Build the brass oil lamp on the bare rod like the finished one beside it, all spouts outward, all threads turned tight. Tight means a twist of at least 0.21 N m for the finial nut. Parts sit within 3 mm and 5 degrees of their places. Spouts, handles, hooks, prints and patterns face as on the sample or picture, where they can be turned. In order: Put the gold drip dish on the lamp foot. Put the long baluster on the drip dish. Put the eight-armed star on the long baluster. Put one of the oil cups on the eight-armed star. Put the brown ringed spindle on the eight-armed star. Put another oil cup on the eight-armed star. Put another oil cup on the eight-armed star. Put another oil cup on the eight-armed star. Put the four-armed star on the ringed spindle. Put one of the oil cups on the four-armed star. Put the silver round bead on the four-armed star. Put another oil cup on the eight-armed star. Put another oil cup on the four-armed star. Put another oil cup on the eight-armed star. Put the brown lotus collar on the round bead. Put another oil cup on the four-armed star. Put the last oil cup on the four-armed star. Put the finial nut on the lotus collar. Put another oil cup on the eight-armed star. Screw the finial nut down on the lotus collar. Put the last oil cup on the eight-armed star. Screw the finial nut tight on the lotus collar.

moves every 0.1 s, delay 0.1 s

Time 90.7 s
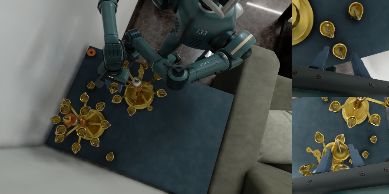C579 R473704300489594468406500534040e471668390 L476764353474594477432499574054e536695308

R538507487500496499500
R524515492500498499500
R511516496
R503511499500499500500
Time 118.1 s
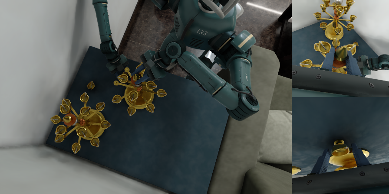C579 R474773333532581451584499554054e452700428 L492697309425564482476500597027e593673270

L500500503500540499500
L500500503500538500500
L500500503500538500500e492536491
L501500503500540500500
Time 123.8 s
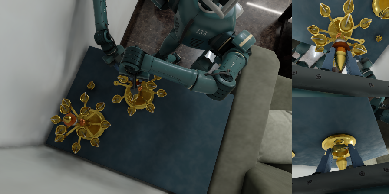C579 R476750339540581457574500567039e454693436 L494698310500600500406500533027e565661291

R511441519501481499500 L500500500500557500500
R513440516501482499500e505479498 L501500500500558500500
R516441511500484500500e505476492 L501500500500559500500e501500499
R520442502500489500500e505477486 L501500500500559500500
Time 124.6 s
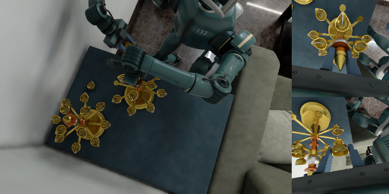C579 R490703345553581476542500591039e458675430 L494698310500600500550500586027e563666289

R495524478 L501500499500558500500
R485540484 L500500499500558500500e501498500
R480548490 L500500499500559500500
R480549495 L500500499500559500500e501499500
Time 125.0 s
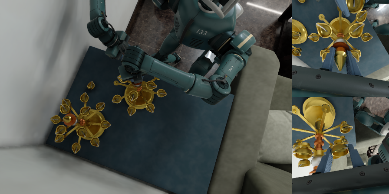C579 R489711335553581476542499591039e457678422 L494698310500600500598500517027e564666289

R484544498 L500500499500559500500e502498501
R491531500 L500500499500558500500
R496519500 L500500499500558500500e500500500
L500500499500558500500
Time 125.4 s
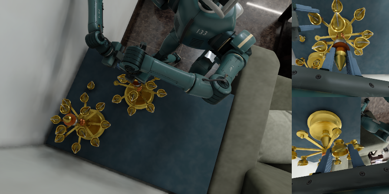C579 R482730334553581475543500590039e454686421 L494698310500600501568501427027e563666288

R500501500 L500500499500554500500e499503499
L499500499500547500500
L499500499500533501500
L499500499500516501500
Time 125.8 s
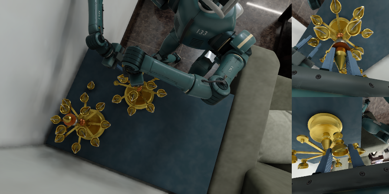C579 R481731334553581475543500590039e454687421 L495698310500600500506500400027e563667288

hold
hold
R500505499
R500509499500500499500
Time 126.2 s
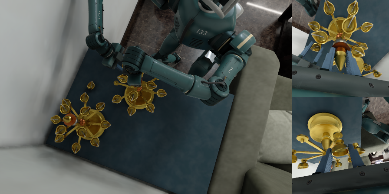C579 R482731334553581475543500590039e454687421 L495698310500600500492500400027e563668288

R500511500
R499510500
R499506500
hold
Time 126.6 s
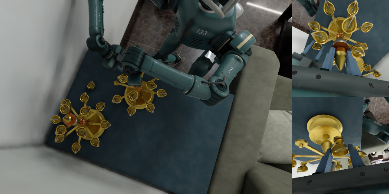C579 R481735334554581475543499590039e454689421 L495698310500600500492500400027e563668288

R500500500
hold
R500500500500500500515 L499500499500499500511
hold
hold
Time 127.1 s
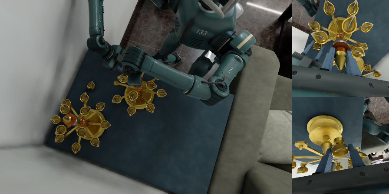C579 R481736334554581475543499590043e454689421 L494698310500600500492500400031e563668288

L500500501
R499499500 L500500501500496500500
R496490501 L500500501500478500500
R492481502501498502500 L500500500500458500500
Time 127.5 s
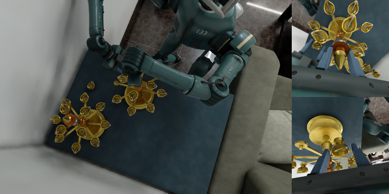C579 R481735334554581475543499590054e454689421 L494698310500600500495500400038e563668288

R481480502503489508500 L501500500500447500500e505490504
R470485499505478515500 L501500500500443500500
R461495495504470521500 L500500500500442500500
R457506491503466524500 L500500500500442500500
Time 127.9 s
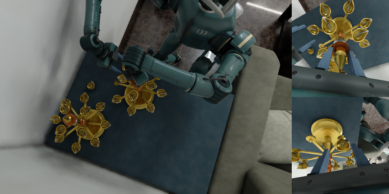C579 R473728334547587487527500596054e456684415 L494698310500600500562500422038e564664289

R455514489500465526500 L499500500500441500500e505489505
R455518486496464526500 L500500500500441500500
R456521484492464526500 L500499500500441500500
R458523483490465525500 L500500500500442500500e505490507
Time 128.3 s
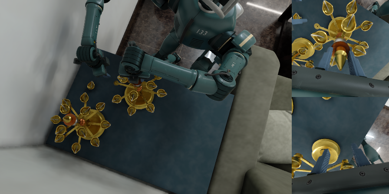C579 R454732330513599502476501597054e459682402 L494698310500600500600500499038e566660291

R461526484486464523500e493508515 L500500500500441501500
R464529487483464520500 L500500500500442500500
R468530493481464517500 L500499500500443500500
R472533499479464515500 L500499500500442500500e504487511
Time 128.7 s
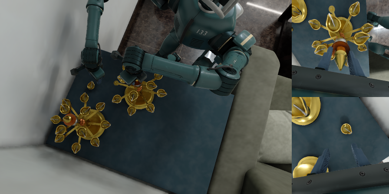C579 R436745323481595477425502566054e455688411 L494698310500600500556500583038e568655295

R478533502477465512500 L500500501500442500500
R484533502477468508500 L500500500500441500500
R490529500484478505500 L500500500500441500500
R495522499492490502500 L500500500500442500500e503488514
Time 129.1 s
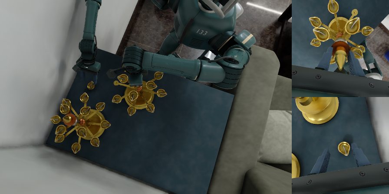C579 R427757323485581443404502527054e452700426 L494698310500600500483500598038e569651299

R498511498497496501500 L501500500500442500500
L500500500500442500500
R500501500 L500500500500441500500e501496507
L500499500500441500500e500500500
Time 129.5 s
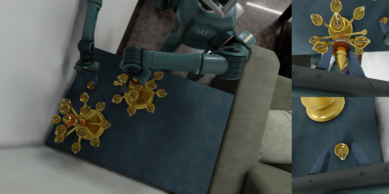C579 R426763323489576436402501518054e452706427 L494698310500600500408500540038e570646305

L500500500500442500500e500502497
L500500500500442500500e500502498
L500500500500441500500
L500500500500443500500
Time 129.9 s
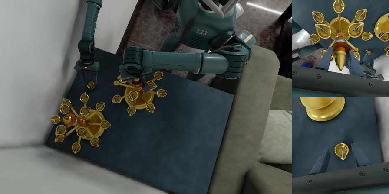C579 R426763323489576436402501518054e452706428 L494698310500600500406500465038e570647305

L500500500500450500500
L500500500500461500500
L500500500500477500500
hold
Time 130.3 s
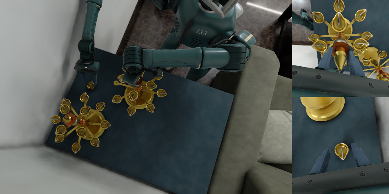C579 R426763323489576436402501518054e452706428 L494698310500600500454500411038e570644310

hold
hold
R500507498
R500515496
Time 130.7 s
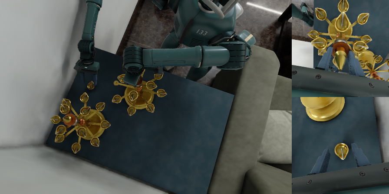C579 R426763323489576436402501518054e452706427 L494698310500600500461500408038e570644310

R499519495
R499517495499500500500
R500515495
R500513496
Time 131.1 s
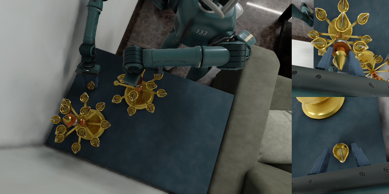C579 R425770321489576436402501518054e452709425 L494698310500600500461500408038e570644310

R500507498
hold
R500500500
hold
R500500500500500500460 L500500500500500500462
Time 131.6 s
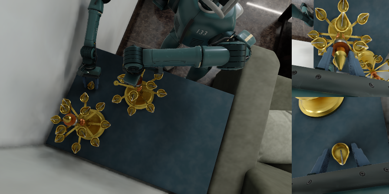C579 R425773320489576436402501518054e452711423 L494698310500600500461500408038e570644310

R500500500500500500460
R500500500500500500460
R500500500500500500460
hold
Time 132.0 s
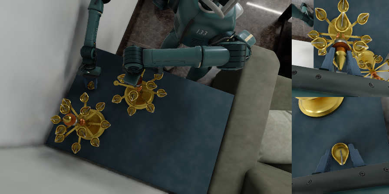C579 R425773320489576436402501518040e452711423 L494698310500600500461500408028e570644310

hold
R500498500 L500500500500504500500
R500489500500499500500 L500500500500522500500
R501478499500497500500 L500500500500542500500
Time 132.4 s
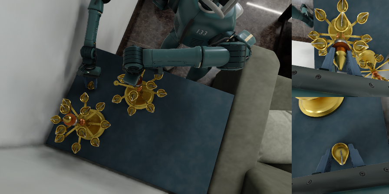C579 R425773320489576436402501518040e452711423 L494698310500600500455500411027e570644310

R507466495501485500500 L500500500500553500500
R516456490501471500500 L500500500500557500500
R525450486500461499500 L500500500500558500500
R531448486500456499500 L500500500500558500500
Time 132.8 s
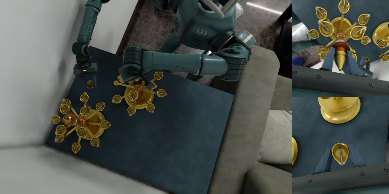C579 R430756317508576436401501488040e452708422 L494698310500600500405500470027e570648303

R536446492499454500500 L500500500500558500500
R539447500499454500500 L500500500500558500500
R544454506500455500500 L500500500500559500500e498509490
R549465509500457500500 L501500500500558500500
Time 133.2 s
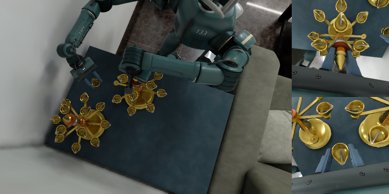C579 R446733314548575455431500428040e454703406 L494698310500600500416500554027e568653297

R549482507500465500500 L501500500500557500500
R544499504500475500500 L501500500500558500500
R530510501500486500500 L501500500500559500500
R514515500e499504501 L501500500500558500500e498509494
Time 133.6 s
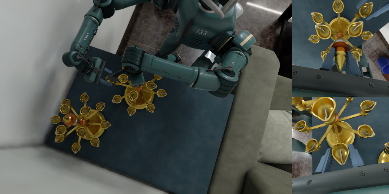C579 R467728316563576481472499404040e458700395 L494698310500600500499500600027e566659292

R505511500 L501500499500558500500
L501500499500558500500
L501501499500558500500
L501501499500558500500
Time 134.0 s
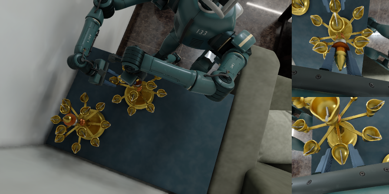C579 R468731316563575481472499404040e458701396 L494698310500600500569500572027e565662291

L501501499500558500500e497507496
L500501499500558500500
L500501498500558500500e501501499
L500501498500559500500
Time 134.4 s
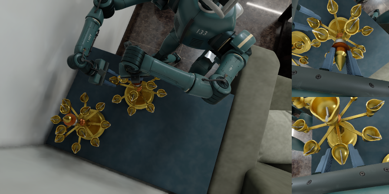C579 R468731316563576481472499404040e458701396 L494698310500600500598500481027e564666289

L500501498500557500500e501499500
L500501499500558500500e501498500
L500501499500558500500
L499501499500556500500
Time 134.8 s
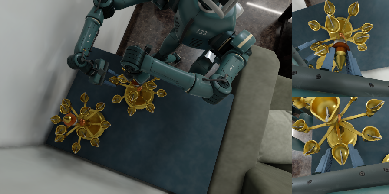C579 R468731316563576481472499404040e458701396 L495698310500600500549500413027e563666288

L499501499500550500500
L499501499500540500500
L499501499500523500500
hold
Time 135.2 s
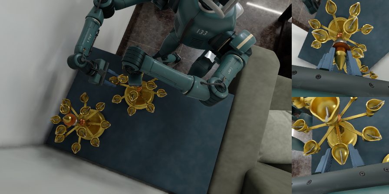C579 R468731316563576481472499404040e458701396 L495698310500600500495500400027e562669287

L499501499500501500500
hold
hold
R500505500
R499509500
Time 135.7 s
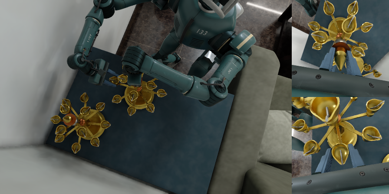C579 R468731316563576481472499404040e458701396 L495698310500600500492500400027e562669287

R499511500
R499510499
R500506500
R500502500
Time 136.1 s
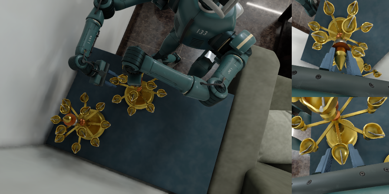C579 R468735316563576481472499404040e457703397 L495698310500600500492500400027e562669287

hold
hold
R500500500501500501514 L499501499500499500511
hold
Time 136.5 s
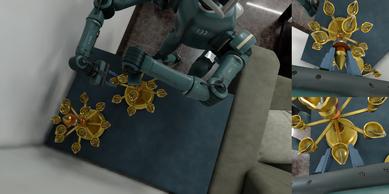C579 R468735316563576481472499404040e457703397 L495698310500600500492500400027e562669287

R500501499500500500500
L500500501
R498496500 L500500501500488500500e502495502
R495487502 L500500501500467500500
